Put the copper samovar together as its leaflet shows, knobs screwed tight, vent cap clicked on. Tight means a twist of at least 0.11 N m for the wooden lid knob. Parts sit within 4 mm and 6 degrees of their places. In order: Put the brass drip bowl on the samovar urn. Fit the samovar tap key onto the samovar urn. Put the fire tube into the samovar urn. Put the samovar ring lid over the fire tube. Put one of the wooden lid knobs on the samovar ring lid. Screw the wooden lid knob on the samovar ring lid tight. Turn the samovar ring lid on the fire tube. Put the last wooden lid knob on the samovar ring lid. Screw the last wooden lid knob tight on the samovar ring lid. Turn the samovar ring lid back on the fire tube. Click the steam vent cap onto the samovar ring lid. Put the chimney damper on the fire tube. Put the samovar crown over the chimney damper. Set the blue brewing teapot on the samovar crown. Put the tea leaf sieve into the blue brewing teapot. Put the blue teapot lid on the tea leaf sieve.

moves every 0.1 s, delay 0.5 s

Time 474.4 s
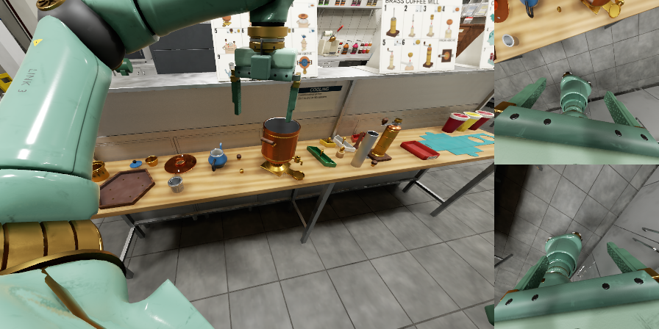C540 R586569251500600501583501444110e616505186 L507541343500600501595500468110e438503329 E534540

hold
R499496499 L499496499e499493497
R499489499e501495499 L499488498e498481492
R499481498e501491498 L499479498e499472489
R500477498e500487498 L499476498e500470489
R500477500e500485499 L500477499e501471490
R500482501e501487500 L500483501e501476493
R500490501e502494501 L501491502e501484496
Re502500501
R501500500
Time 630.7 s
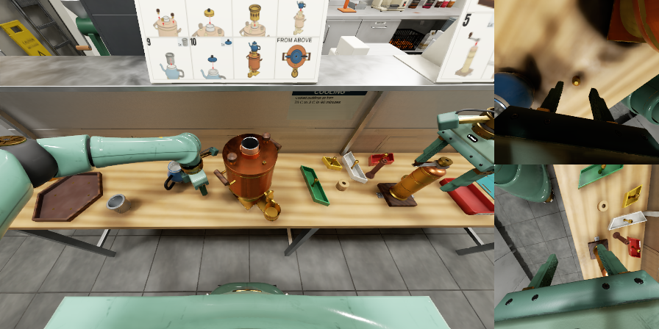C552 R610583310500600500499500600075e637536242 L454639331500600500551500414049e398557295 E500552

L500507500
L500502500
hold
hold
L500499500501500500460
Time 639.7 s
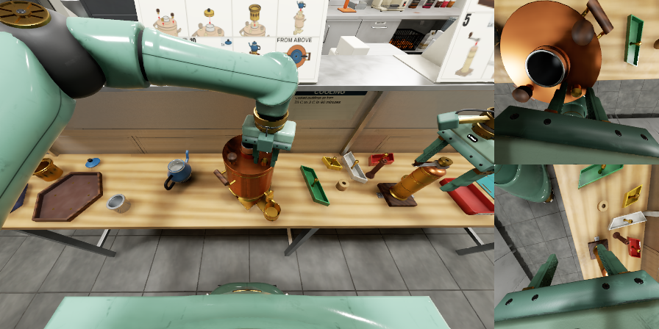C552 R610583310500600500499500600075e637536242 L510589323500600500597500475035e441519306 E500552

L468486492
L457490489499499500500
L451491489
L449493489
L448494490500499500500
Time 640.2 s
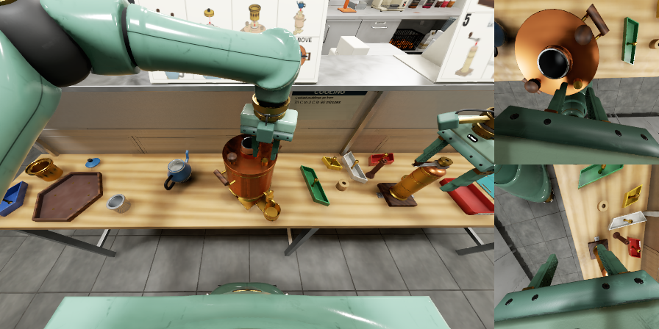C552 R610583310500600500499500600075e636536243 L508580322500600500597500475035e439514305 E500552

L448497491e450505482
L447500493499499501500
L447503494
L446504494
L446504494
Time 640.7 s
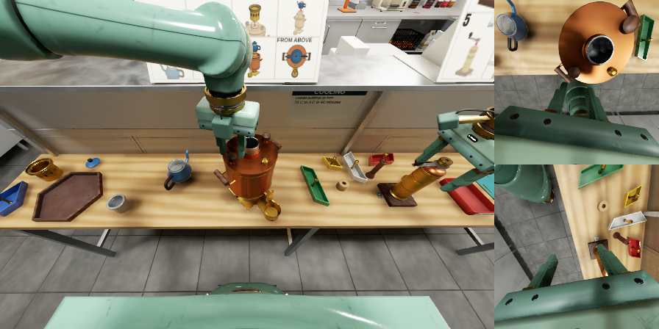C552 R610583310500600500499500600075e637536242 L486574317501600500597499477035e417509299 E500552

L446504495500499501500
L446505496
L447505496
L447505495
L447506495499499501500
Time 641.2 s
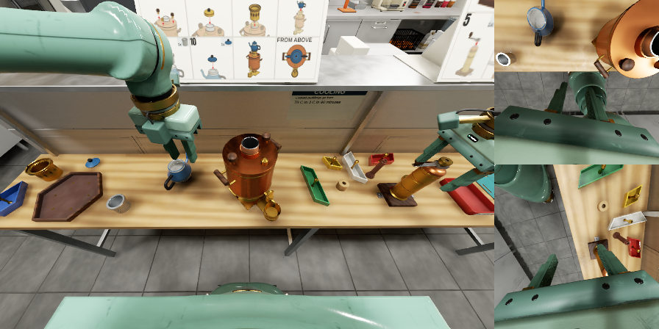C552 R610583310500600500499500600075e637536242 L458574313501600500598499478035e391513287 E500552

L447507496
L447507497500499500500
L447507496
L447507496500499501500
L449507497
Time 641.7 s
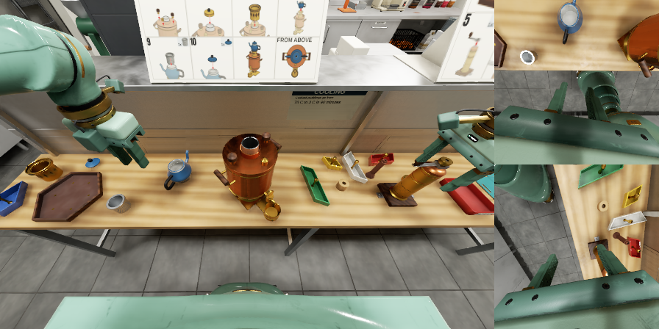C552 R610583310500600500499500600075e637536242 L430577311501600500598499479035e371522267 E500552

L454507497
L465505497
L477503498
L489502499500499501500
hold
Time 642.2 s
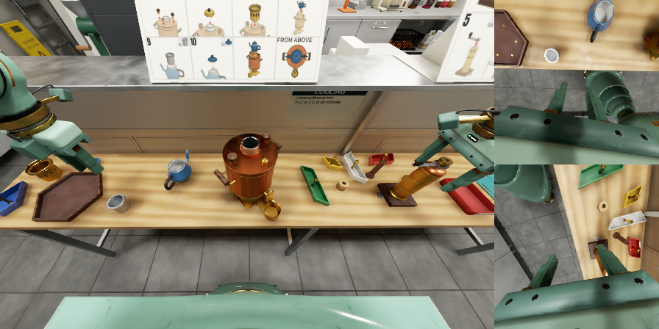C552 R610582310500600500499500600075e637536243 L402580309502600500598498481035e362532248 E500552

L499500500
hold
B500499500
B502492500
B506479500
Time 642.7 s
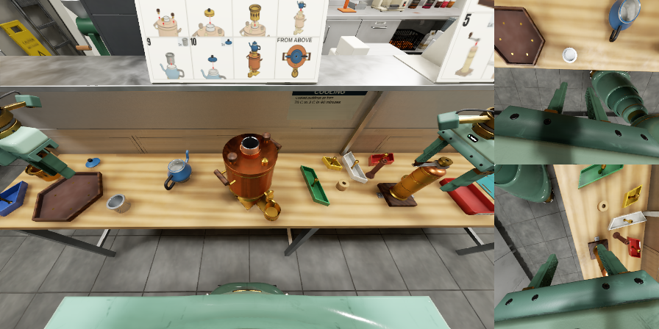C552 R610582310500600500499500600075e637536243 L386583308501600500598499482035e361536240 E500552

B509464500
B512453500
B514447500
B514446500
B513448500
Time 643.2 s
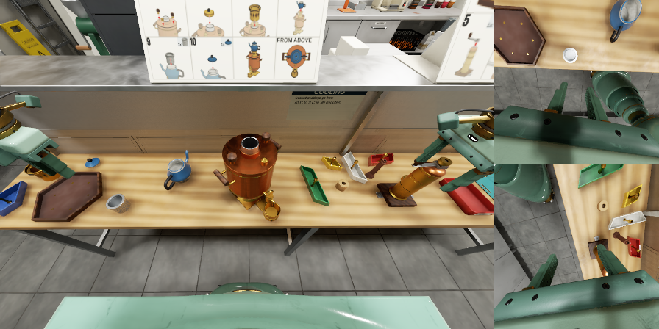C552 R610582310500600500499500600075e638536243 L386583308501600500598499482035e362536240 E500552

B511457500
B508468500
B505482500
hold
hold
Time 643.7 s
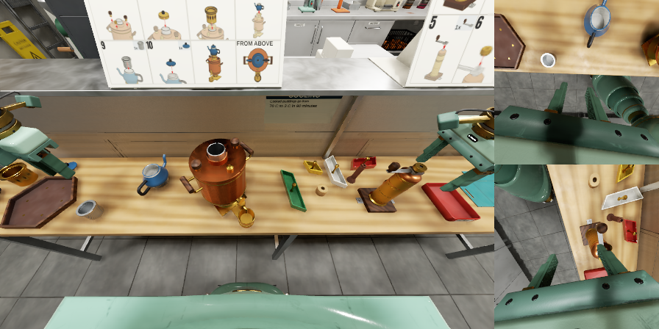C552 R610582310500600500499500600075e639536243 L386583308501600500598499482035e363536241 E500552

hold
hold
hold
hold
R500500500500500500471
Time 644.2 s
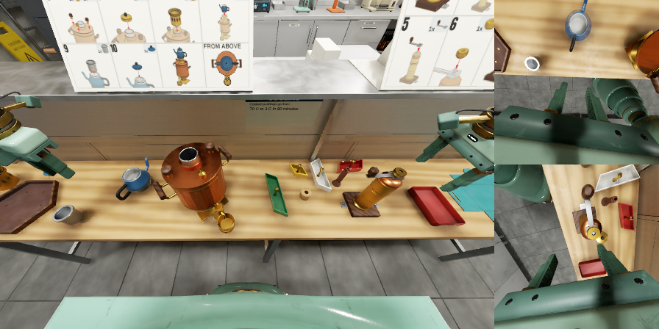C552 R610583310500600500499500600075e637536242 L386583308500600500598500482035e361536240 E500552

R505505503
R511512507500500501500
R518522513500500503500
R522531518500500504500
R522539520500500504500
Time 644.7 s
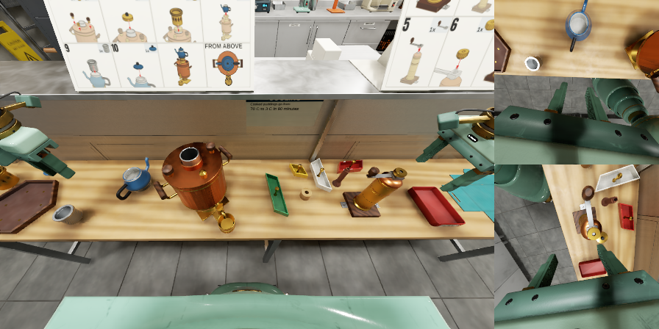C552 R610583310500600500499500600075e637536242 L386583308501600500598499482035e361536240 E500552

R519543521501500505500
R514545521501500505500
R511547521501500504500
R508547522501500504500
R506548522501500504500
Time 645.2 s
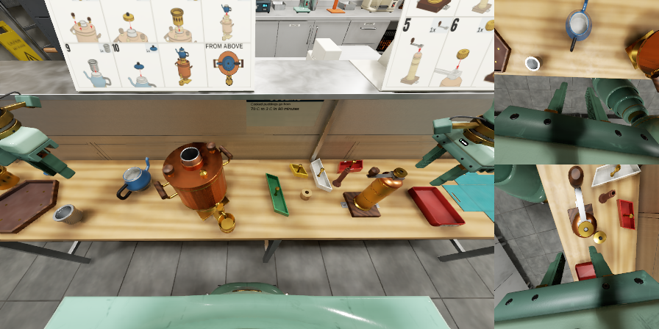C552 R617592316496600499499501600046e636537245 L386583308501600500598499482035e361536240 E500552

R504545521501500504500e485517531
R504542520501500504500e482517531
R503531515e485517523
R502521510501500501500e489514514
R501509504
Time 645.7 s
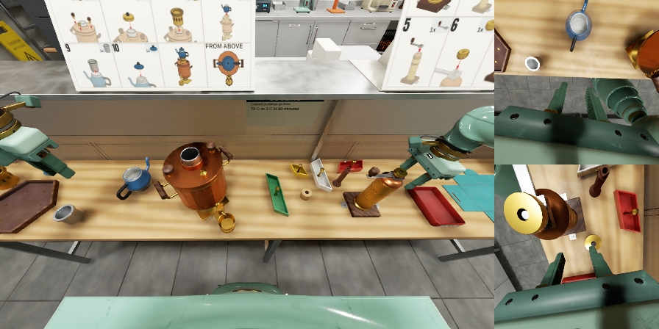C552 R624617328487599499498501600046e632542258 L386583308501600500598499482035e361536240 E500552

R500503501
hold
hold
R500499500
hold
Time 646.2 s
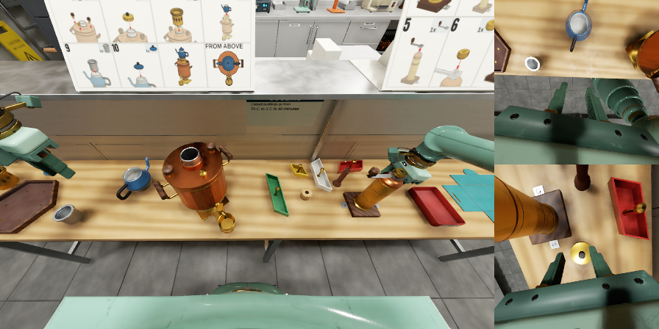C552 R626636337480598499498501600046e624551272 L386583308501600500598499482035e361536240 E500552

R500499500
R501499501
hold
hold
hold
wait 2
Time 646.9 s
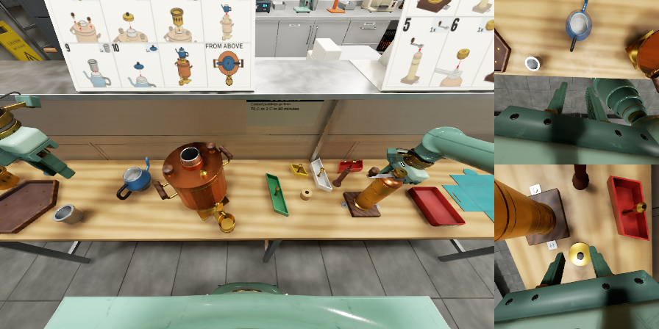C552 R626637337481598500498500600046e624552273 L386583308501600500598499482035e361536240 E500552

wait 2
R504504500
R508510501
R509515501
R508516501
R505515501
R501512500
R500507499
hold
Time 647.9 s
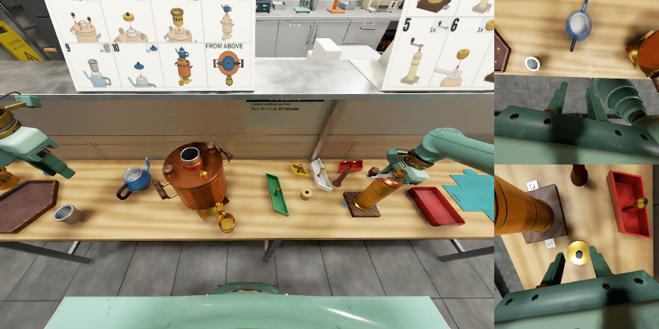C552 R628639338480598500498500600046e623554274 L386583308501600500598499482035e361536240 E500552

R500500500
hold
R500499500500500500460
R500499499500500500460
R500499499500500500460
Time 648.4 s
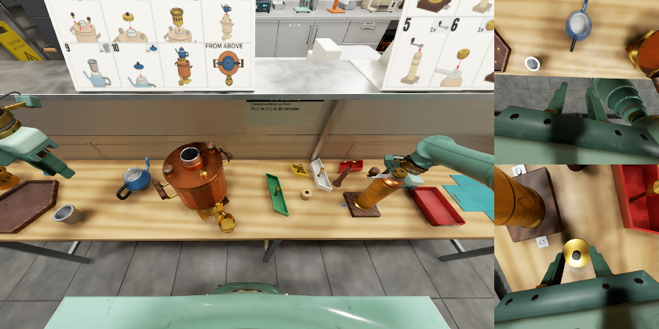C552 R630646338480598500499500600046e619559277 L386583308501600500598499482035e361536240 E500552

R500500500500500500485
hold
hold
hold
hold
hold
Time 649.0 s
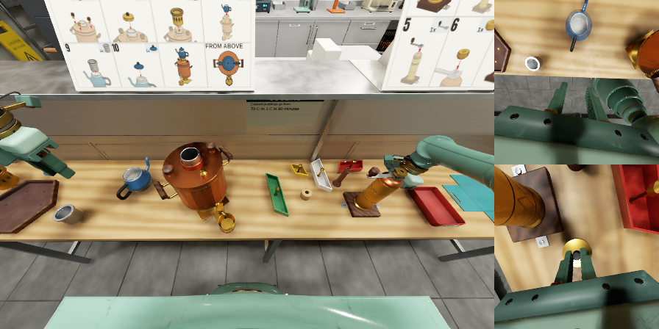C552 R630646338481598500499500600015e619559277 L386583308501600500598499482035e361536240 E500552

hold
hold
R500501500
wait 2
R500492499
R500483499500501500500
R499471496500503500500
R497462490500507500500
R496455486500510501500e522469470
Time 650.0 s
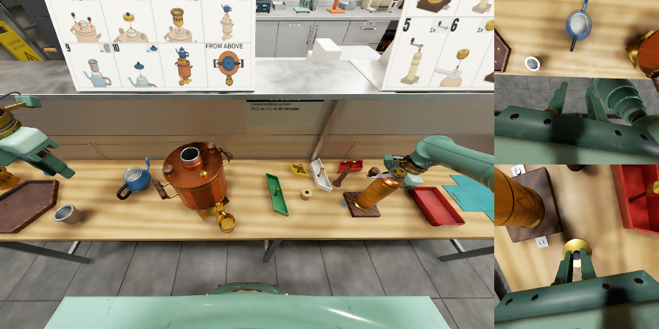C552 R630646338480598500499500600015e619559278 L386583308501600500598499482035e361536240 E500552

R495451484500512501500
R494448483500513501500
R494449483499513501500
R495448483499513501500
R494449483499512501500
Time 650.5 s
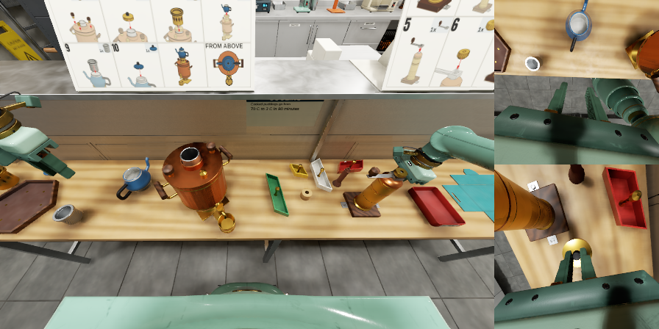C552 R629632335481598501506500600015e625551270 L386583308501600500598499482035e361536240 E500552

R491449483500513500500
R486451485500513500500
R474459489499511501500
R462468493499508501500
R452479497499504500500
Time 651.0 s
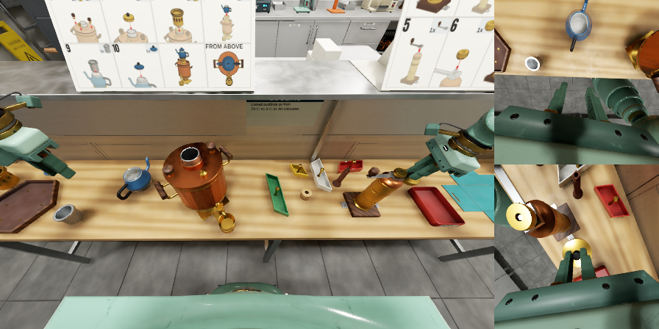C552 R626605326481598506529499596015e634540253 L386583308501600500598499482035e361536240 E500552

R448487500500503500500
R445491501500503501500
R445491501500502501500
R445491502500502501500e494490526
R445491502500502501500e491486530
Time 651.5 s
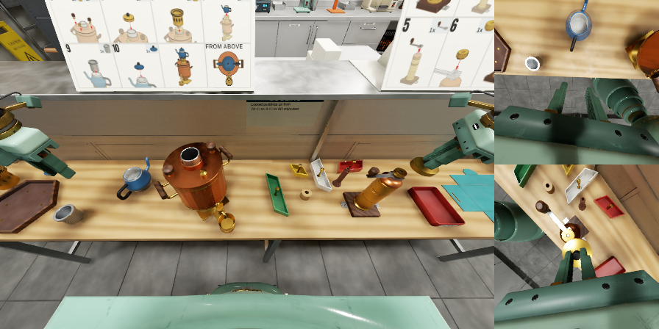C552 R610582320483598510547499588015e636536244 L386583308500600500598500482035e361536240 E500552

R445491501500502501500e488487532
R445491501500503500500
R445491501500503500500
R446491501500502501500
R445491501500502501500
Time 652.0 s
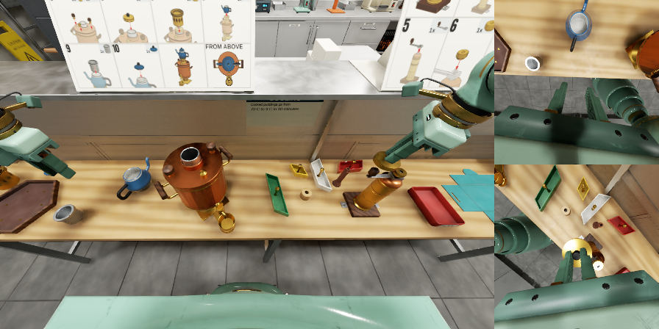C552 R584578320484598510551499586015e634534253 L386583308500600500598500482035e361536240 E500552

R445491501500502501500
R445490501501502501500
R446490501501503501500
R445490501
R445491501500502501500
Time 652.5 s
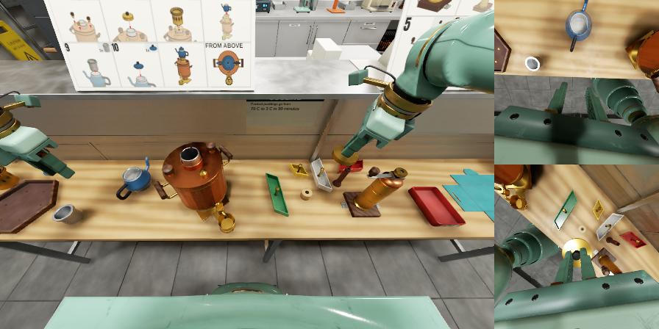C552 R552573320484598511556500583015e622524276 L386583308500600500598500482035e361536240 E500552

R445491501501503501500
R445491501501503500500
R445491501501502501500
R445492502500502501500
R446496503500503501500
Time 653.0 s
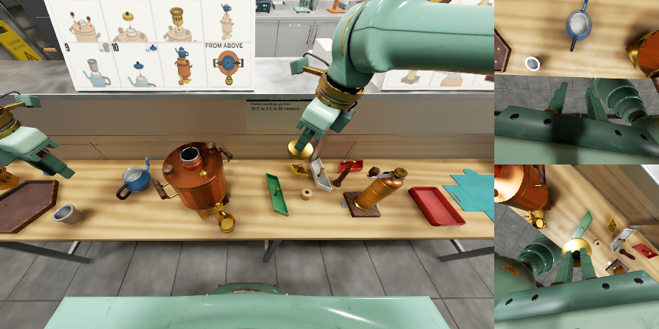C552 R526569320485598511559500581015e606517290 L386583307500600500598500482035e361536240 E500552

R445499503501503501500
R445503503501503501500
R446506503501504501500
R449508504501504501500
R453508504501503501500
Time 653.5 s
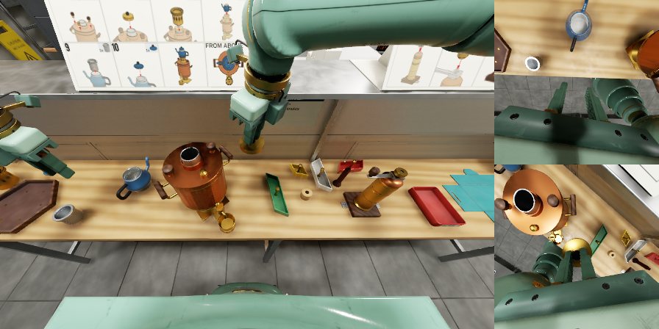C552 R496565320486598512563500578015e579509301 L386583307500600500598500482035e361536240 E500552

R465506503501502501500
R477504502501502501500
R489501501
hold
hold
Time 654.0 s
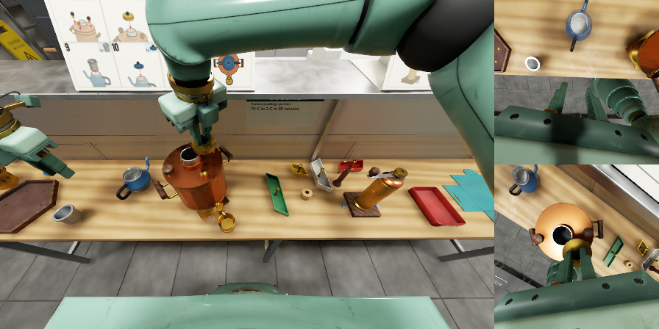C552 R466569321487598513569500573015e545510303 L386583307500600500598500482035e361536240 E500552

hold
hold
hold
hold
R500503499499500500500
R499507499
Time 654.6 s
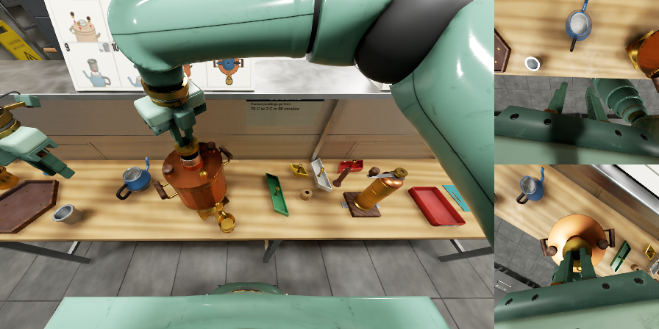C552 R459570322486598514570500572015e539512302 L386583307501600500598499482035e361536240 E500552

R499509500499500500500
R500508500498500500500
R500507499
R500506499
R500506499
R500506499
R500506500
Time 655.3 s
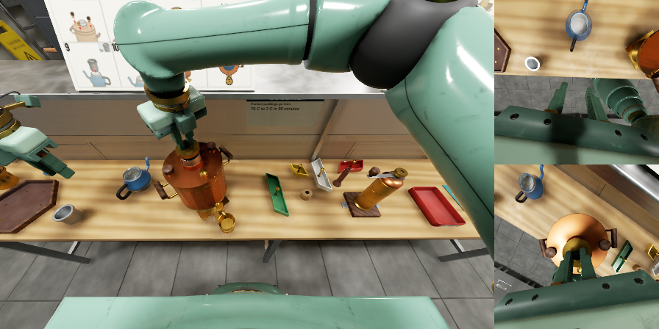C552 R459573322486598512570501572015e538514302 L386583307501600500598499482035e361536240 E500552

R500506500
hold
R501500499
hold
hold
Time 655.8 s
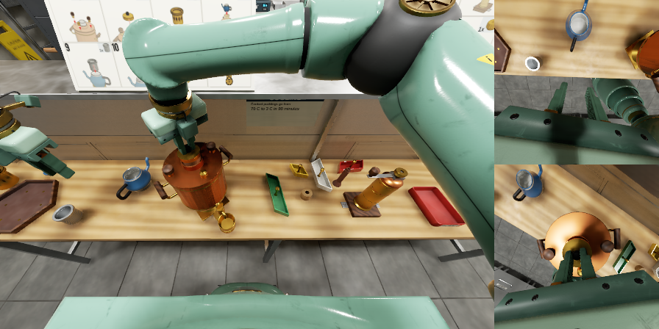C552 R459577322486598511570502572015e538517303 L386583307501600500598499482035e361536240 E500552

R500500500500500500517
hold
hold
hold
hold
hold
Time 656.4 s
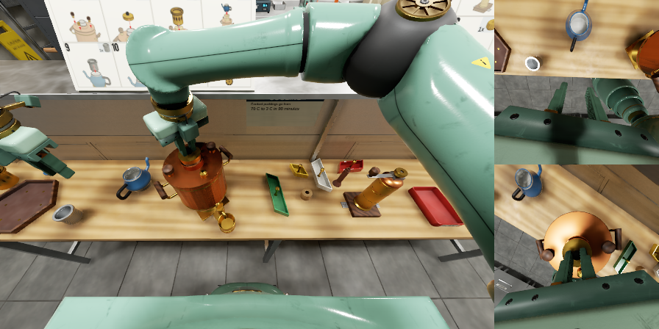C552 R459578322486598511570502572015e538517303 L386583307501600500598499482035e361536240 E500552

R501492499
R503484498
R507480497
R513480496
R526489496499500499500
R540498496
R549503496498500498500
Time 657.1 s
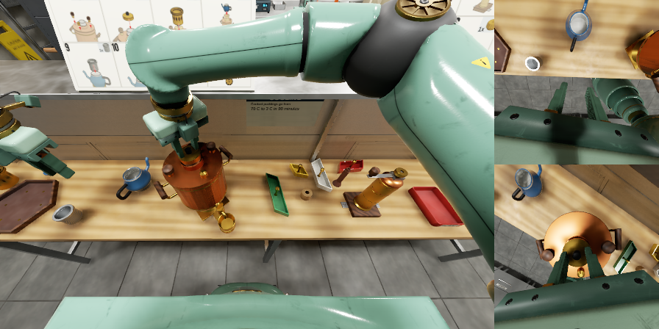C552 R459577322486598511570502572032e538516303 L386583307501600500598499482035e361536240 E500552

R553504495
R553505494498500498500
R553505494498500498500
R553505494498500498500
R554505494498500498500
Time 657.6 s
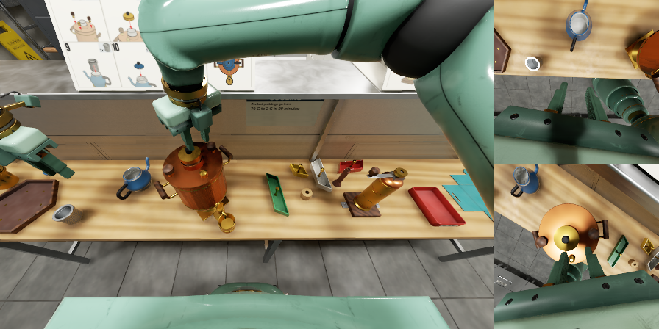C552 R470570320486598511570502572032e549511304 L386583307501600500598499482035e361536240 E500552

R554505494498500498500
R554504495498500498500
R554504495498500497500
R554505494498500497500
R555505494498500498500
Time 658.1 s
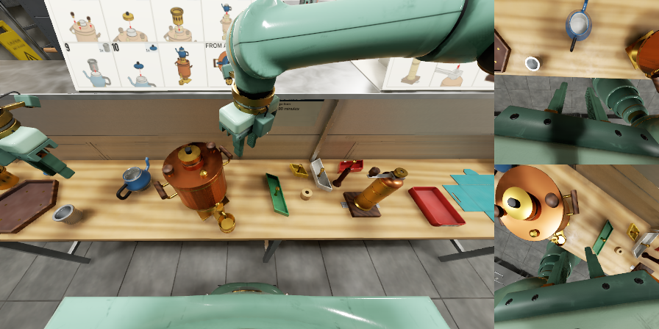C552 R501573318489599509570502572032e581511301 L386583307501600500598499482035e361536240 E500552

R554505494498500498500
R554505494498500498500
R554505495498500498500
R554505495498500497500
R553505494
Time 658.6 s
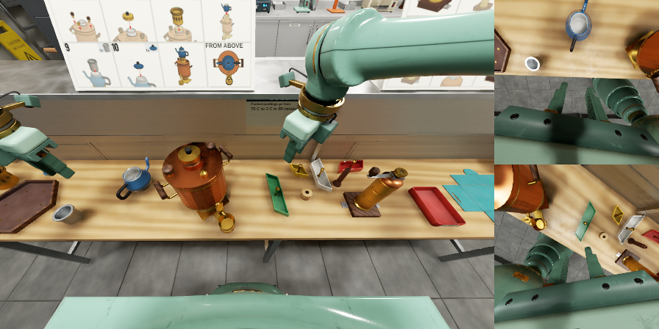C552 R527575316492599507570501572032e602514292 L386583307501600500598499482035e361536240 E500552

R553505494498500498500
R555505494498500498500
R555505495498500498500
R554505495498500497500
R554505495
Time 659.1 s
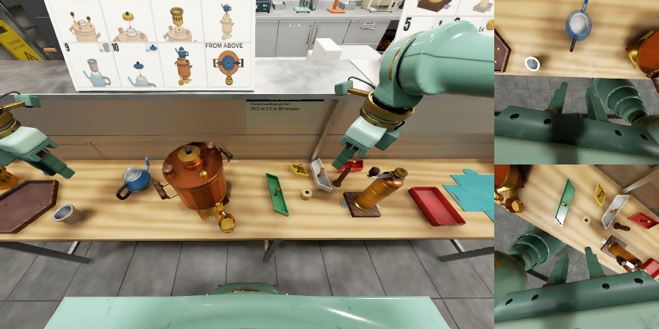C552 R556577314494600504570501572032e622522275 L386583307501600500598499482035e361536240 E500552

R554505494499500498500
R552504494499500498500
R547504495498500498500
R535503497
R524502498499500498500
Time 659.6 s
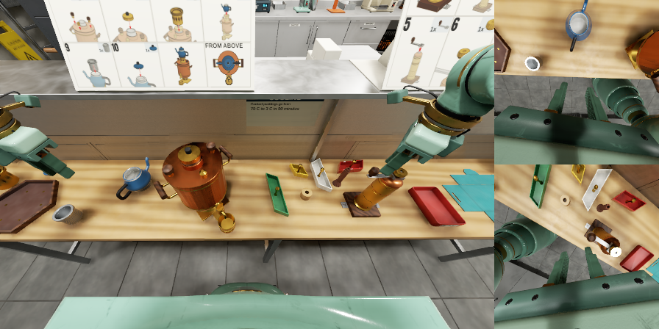C552 R585580312497600502570501572032e633530255 L386583307501600500598499482035e361536240 E500552

R512501499
hold
hold
hold
B500501500
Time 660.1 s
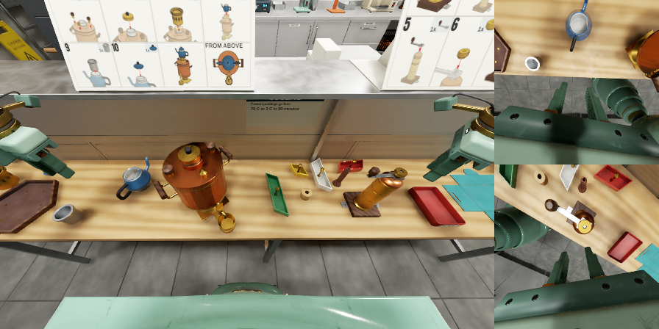C552 R611582310499600500570501572032e637536242 L386583307501600500598499482035e361536240 E500552

B500506500
B500514500
B500522500
B500529500
R499499499 B500535500
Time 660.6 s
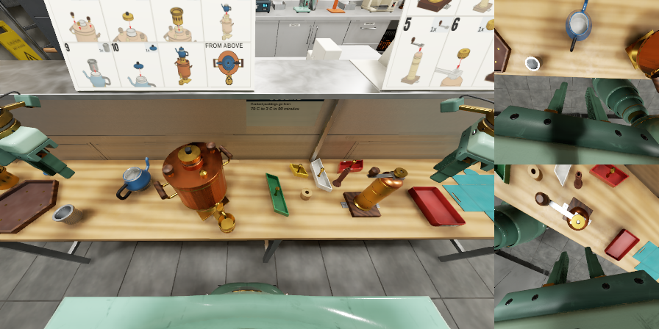C552 R613582310500600500570500572032e637536242 L386583307501600500598499482035e361536240 E500552

B500542500
B499546501
B499550501
B500554500
B500556500
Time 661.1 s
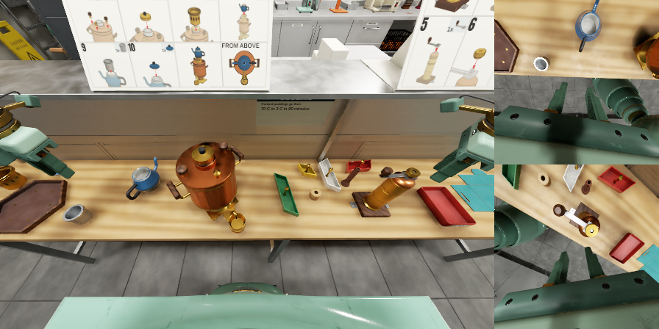C552 R613582310500600500570500572032e639536242 L386583307500600500598500482035e362536240 E500552

B500557501
B500557501
B499556500
B499553500
B500550500
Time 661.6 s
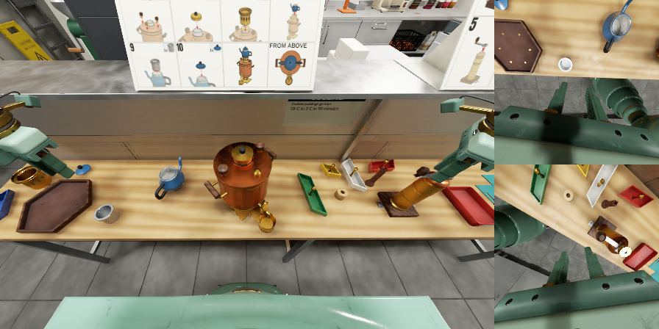C552 R613582309500600500570500572032e640536242 L385583308500600500598500482035e364536240 E500552

R501500500 B500548500
B500542501
B500536501
B500530500
B500524500
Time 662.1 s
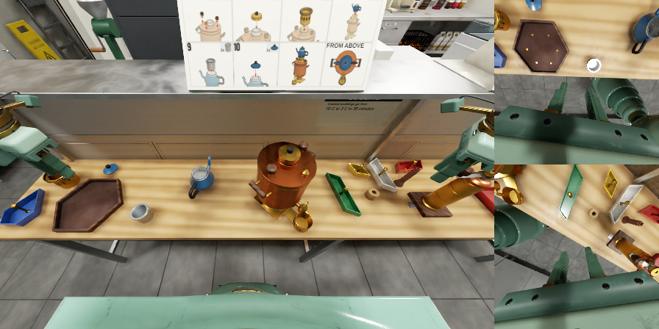C552 R613582309500600500570500572032e640536242 L386583308501600500598499482035e364536240 E500552

B500516500
B500508500
hold
hold
hold
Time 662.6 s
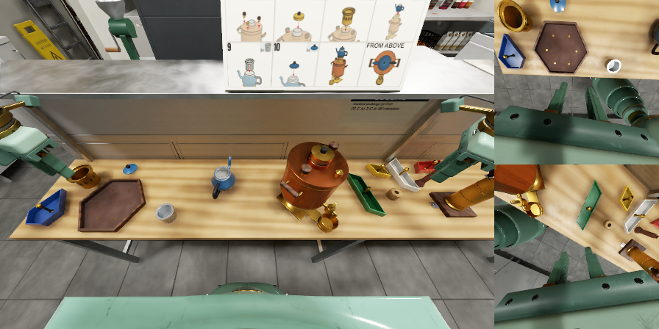C552 R613582309500600500570500572032e638536242 L386583308501600500598499482035e362536240 E500552

hold
L494505503501498500540
L489510508503495500540
L481517515506492499540
L474524520508489499535
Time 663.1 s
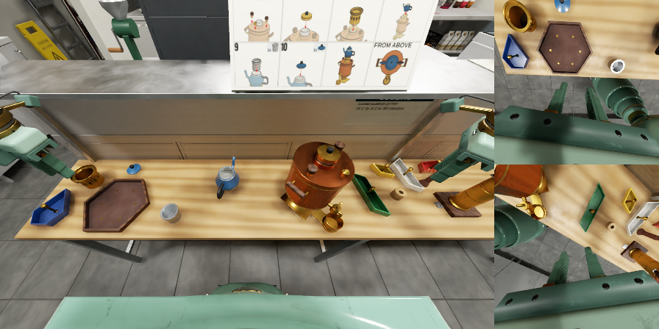C552 R613582309500600500570500572032e637536242 L385583307500600500598500482035e360536240 E500552

L468529523509486500500
L465531525510485500500
L464531526510485501500
L464531526510485502500
L464531526510485503500
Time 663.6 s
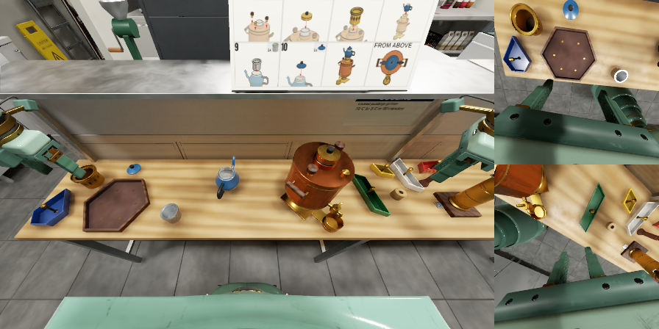C552 R613582309500600500570500572032e637536242 L378590314501600507600499493110e360537239 E500552

L464530525511485503500
L464531525511485503500
L463530525510485504500
L465528524509486504500e508505526
L469526521508488504500
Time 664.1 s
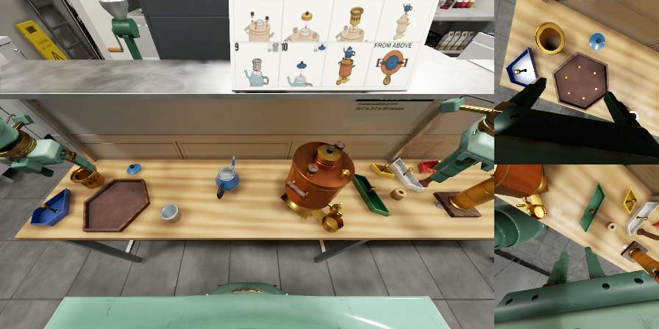C552 R613582309500600500570500572032e637536242 L359607327495597523598500521110e361538244 E500552

L477518516507491504500
L485511510504494503500
L492505505
L498501502501499501500
hold
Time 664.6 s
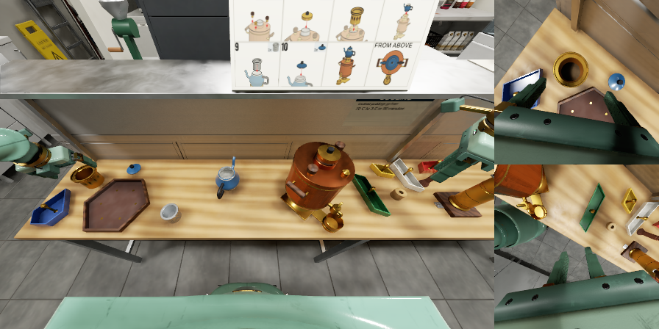C552 R613582309500600500570500572032e637536241 L341622339484593534590500544110e364541254 E500552

L500499499501499500500
hold
hold
L500500500
hold
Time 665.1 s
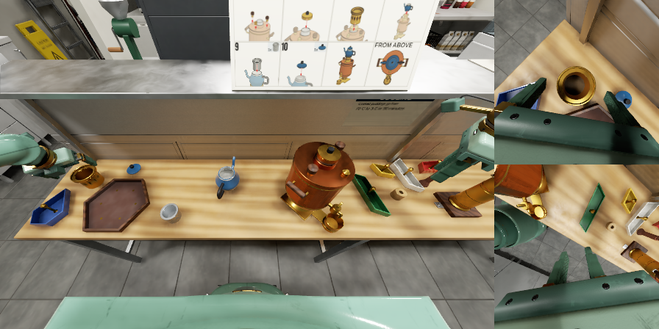C552 R613582309500600500570500572032e637536241 L336626343478590537586501550110e367543261 E500552

hold
L499506502
L499513504
L499517505
L498517504
L498515503
L499512503
hold
